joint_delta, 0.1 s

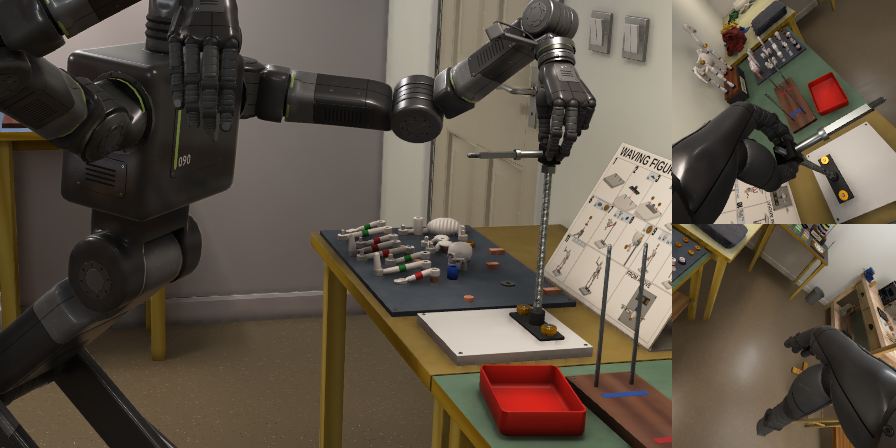R joints 157 67 -114 101 -102 115 -103, 407 -458 428, 0 0 -100, 50 -86 0, 96, tips 15 -12 123, 21 106 124, 4 106 125, -13 107 122, -28 104 102. L joints 88 24 -33 58 72 -97 -25, 629 188 306, -6 -5 -100, -62 79 0, 22, tips 15 -28 124, 24 -66 125, 6 -66 125, -10 -42 56, -22 -42 51. Torso joints 228. Base. Camera 1025 -1500 617, -40 88 -25, 91 42 3

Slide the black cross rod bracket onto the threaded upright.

L492502501505500504500485t502478492i498512496m499512495r500500500l501501501 B500500500
